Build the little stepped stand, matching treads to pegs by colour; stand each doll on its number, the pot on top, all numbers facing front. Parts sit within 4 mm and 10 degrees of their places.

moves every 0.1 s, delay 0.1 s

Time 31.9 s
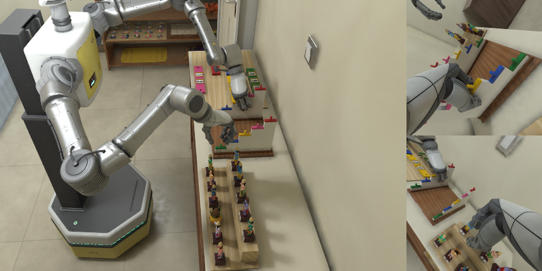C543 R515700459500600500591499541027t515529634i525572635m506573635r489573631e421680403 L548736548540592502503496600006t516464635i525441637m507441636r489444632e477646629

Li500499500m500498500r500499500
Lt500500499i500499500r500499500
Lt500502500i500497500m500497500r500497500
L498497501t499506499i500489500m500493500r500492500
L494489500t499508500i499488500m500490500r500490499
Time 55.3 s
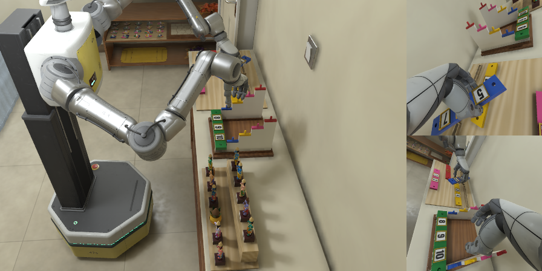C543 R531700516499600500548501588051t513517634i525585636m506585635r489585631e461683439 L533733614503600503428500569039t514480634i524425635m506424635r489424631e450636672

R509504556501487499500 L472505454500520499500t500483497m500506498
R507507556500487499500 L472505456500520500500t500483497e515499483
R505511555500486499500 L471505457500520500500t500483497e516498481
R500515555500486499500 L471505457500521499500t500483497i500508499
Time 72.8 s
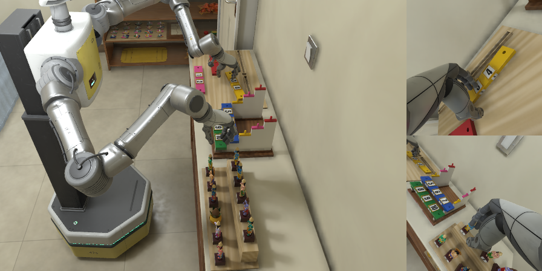C543 R515700459500600500591500541028t515529634i525573635m507573635r489574631e423684405 L533744620492596527401494491052t513485634i525418635m507414635r489413631e460654667

L517496492484499494500
L518500491485500495500e500509501
L517502491488500496500
L511503493493500497500
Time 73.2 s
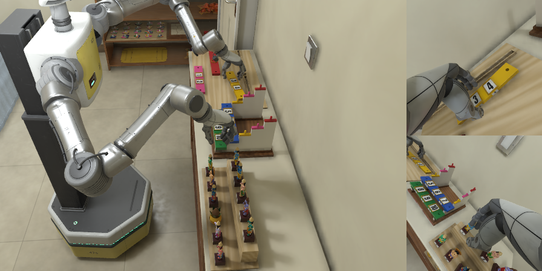C543 R515700459500600500591500541028t515529634i525573635m507573635r489574631e423684405 L541743616498600506400498491054t513485634i525414635m507414635r489413631e458657669

L504503497
hold
hold
hold
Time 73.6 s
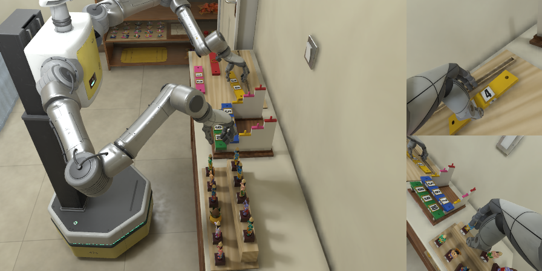C543 R515700459500600500591500541028t515529634i525573635m507573635r489574631e423684405 L544745613500600500400500491054t513485634i525414635m507414635r489413631e459659669

L500505501500496500500
L501512501499492500500
L501520500499491500500
L501523500500492499500t500498500i500502500m500502500r500502500
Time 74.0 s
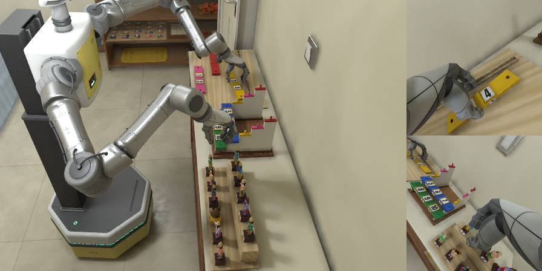C543 R514700459500600500591500541028t515529634i525573635m507573635r489574631e423684405 L545747613500600500401500486054t513485634i525414635m507414635r489413631e459661668

L500517501500495499500t501495500i500505500m500505500r500505500
L499508501t501495500r500505500
L498503501500499500500i500505500m500505500r500505500
L499503501t501495500i500505500m500505500r500505500
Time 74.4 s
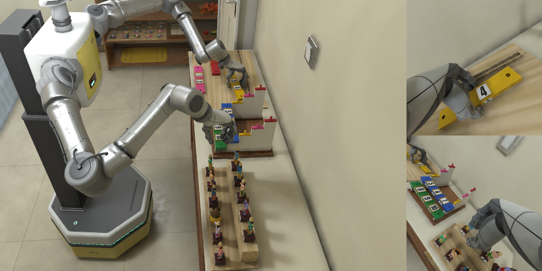C543 R514700459500600500591500541028t515529634i525573635m507573635r489574631e423684405 L545753613500600499402500478049t513484634i525418635m507418635r489417631e461666666

Lt501495500i499505500m500505500r500505500
Li499506500m500505500r500505500
Lt501494500i500506500m500505500r500505500
Lt501494500i500506500m500505500r500505500
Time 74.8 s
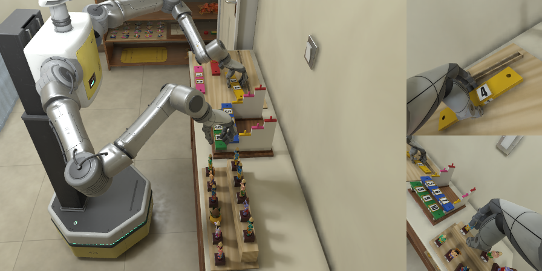C543 R514700459500600500591500541028t515529634i525573635m507573635r489574631e423684405 L545753613500600499402500478043t513482634i525422636m507423635r489423631e461666666

Lt500498500i500507500m500499500r500501500
Lt501495499i500503499m500501499r500501500
Lt501488498i499506498m500503499r500502499
Lt502482497i499508498m500505499r500503499
Lt502480497i499509498
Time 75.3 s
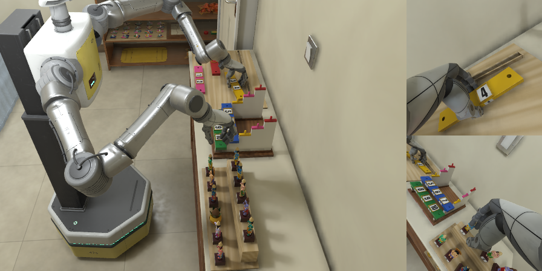C543 R514700459500600500591500541028t515529634i525573635m507573635r489574631e423684405 L545753613501600499403501478041t513482634i525425636m507425635r489425632e461666666

L499501501t502481497i499509498
L499492501t502481497m499505499
L498479500t501481497e499486501
L497462497t501482497i499510498e499474500
